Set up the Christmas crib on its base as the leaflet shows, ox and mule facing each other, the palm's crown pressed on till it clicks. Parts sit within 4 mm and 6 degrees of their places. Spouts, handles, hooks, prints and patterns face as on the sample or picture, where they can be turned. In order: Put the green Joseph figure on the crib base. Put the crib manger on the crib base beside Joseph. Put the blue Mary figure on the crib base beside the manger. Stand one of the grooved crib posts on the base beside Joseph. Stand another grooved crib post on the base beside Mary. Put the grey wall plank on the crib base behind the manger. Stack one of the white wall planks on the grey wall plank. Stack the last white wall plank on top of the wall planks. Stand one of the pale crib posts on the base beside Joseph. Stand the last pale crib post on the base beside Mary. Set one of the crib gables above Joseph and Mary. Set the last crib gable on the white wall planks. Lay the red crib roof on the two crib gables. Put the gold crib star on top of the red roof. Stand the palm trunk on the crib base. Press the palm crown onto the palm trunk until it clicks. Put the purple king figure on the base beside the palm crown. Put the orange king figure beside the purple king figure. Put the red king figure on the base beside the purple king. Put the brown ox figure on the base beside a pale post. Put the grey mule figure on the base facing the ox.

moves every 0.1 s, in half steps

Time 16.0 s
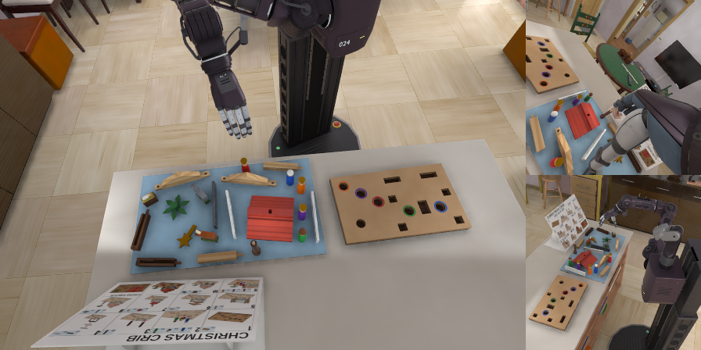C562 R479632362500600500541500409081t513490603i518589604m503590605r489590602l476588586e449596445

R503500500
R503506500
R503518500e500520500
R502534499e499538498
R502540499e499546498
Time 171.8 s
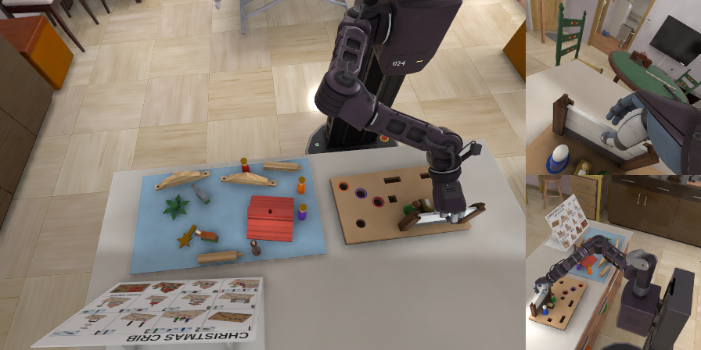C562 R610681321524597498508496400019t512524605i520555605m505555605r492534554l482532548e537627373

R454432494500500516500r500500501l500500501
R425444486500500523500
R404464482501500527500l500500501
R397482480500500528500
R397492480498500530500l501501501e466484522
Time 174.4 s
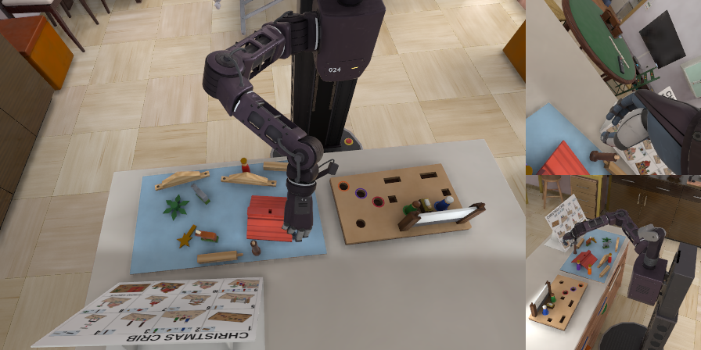C562 R509671307478597497509499400019t513524605i520555605m505555605r492534555l482533550e472616379

B500462500
B500472500
B500484500
hold
hold
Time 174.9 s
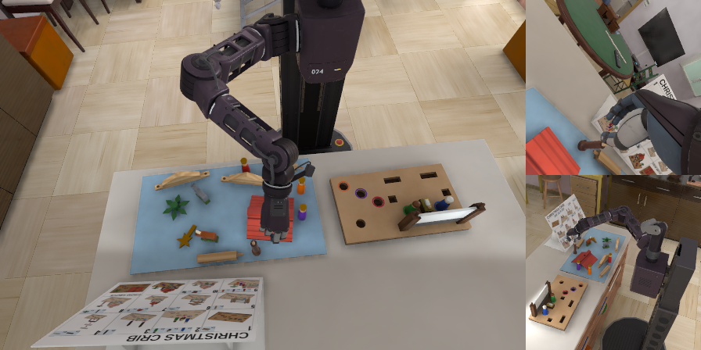C562 R499671306478597497509499400019t513524605i520555605m505555605r492534555l482533550e459616378

hold
hold
hold
hold
hold
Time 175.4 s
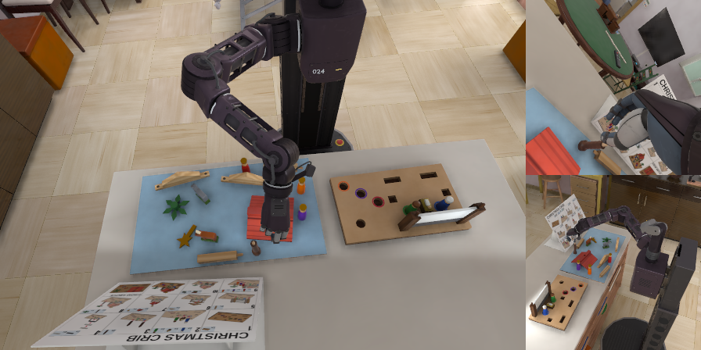C562 R499671306478597497509499400019t513524605i520555605m505555605r492534555l482533550e459616378

R478498498499500508500t500497500i500502500m500502500
R448498493500500516500t500493500i500507500m500507500
R423498487499500521500
R411500485499500524500
R407504483499500527500e485504510
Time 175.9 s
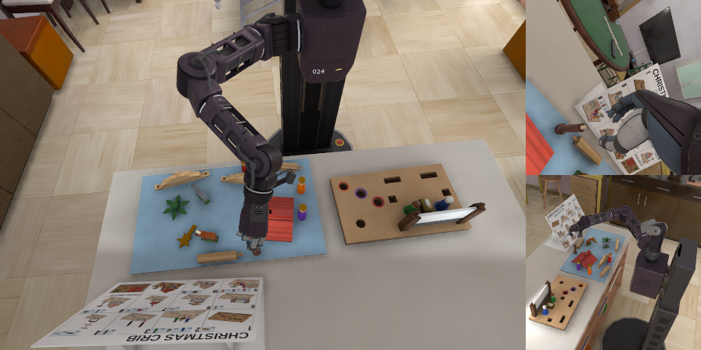C562 R484671303465594496509499400032t513517605i520562605m505562605r492534555l482533550e456617380

R405512484498500530500e485508510
R413528485499498527500e487518506
R420548487499498524500e483540504
R438570491499500518500
R457586494497500513500
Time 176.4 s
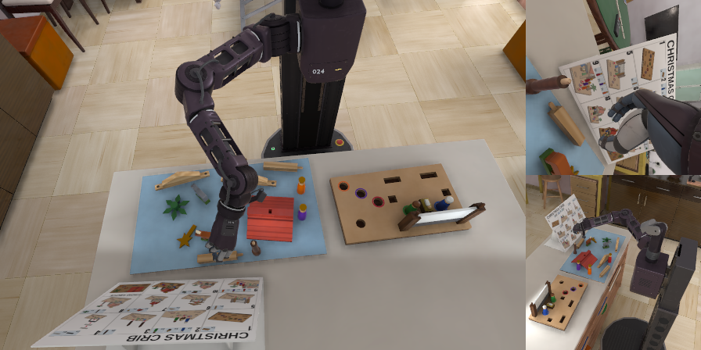C562 R461683298445583495510501400033t512517605i520562605m505562605r492534555l482533550e453624381

R479588496498500507500
R493582501
R501566502
R503548503
R503524503
